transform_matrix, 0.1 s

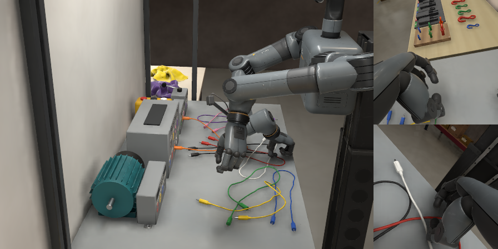R 184 -1 9, 2 -14 -99, -91 -41 4, 10, tips 18 28 108, 26 65 109, 6 44 75, -13 40 66. L 411 469 202, 37 -6 -93, 29 -94 17, 9, tips 17 -28 107, 26 -64 109, 6 -44 75, -13 -40 66. Base. Camera 388 1640 847, 9 -91 -40, -99 -11 1
right matrix: 0.415 -0.910 0.022 0.184 -0.900 -0.414 -0.138 -0.001 0.135 0.037 -0.990 0.009; gripper: 0.010; thumb: 0.018 0.028 0.108; index: 0.026 0.065 0.109; middle: 0.006 0.044 0.075; ring: -0.013 0.040 0.066
left matrix: 0.884 0.288 0.367 0.411 0.332 -0.942 -0.060 0.469 0.328 0.175 -0.928 0.202; gripper: 0.009; thumb: 0.017 -0.028 0.107; index: 0.026 -0.064 0.109; middle: 0.006 -0.044 0.075; ring: -0.013 -0.040 0.066
base: 0.000 0.000 0.000

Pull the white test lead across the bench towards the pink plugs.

right matrix: 0.418 -0.908 0.018 0.184 -0.899 -0.416 -0.140 0.000 0.134 0.043 -0.990 -0.001; index: 0.025 0.066 0.109
left matrix: 0.884 0.288 0.368 0.410 0.332 -0.941 -0.061 0.471 0.328 0.176 -0.928 0.201; gripper: 0.010; thumb: 0.017 -0.028 0.108; ring: -0.013 -0.041 0.066
base: 0.000 0.000 0.001
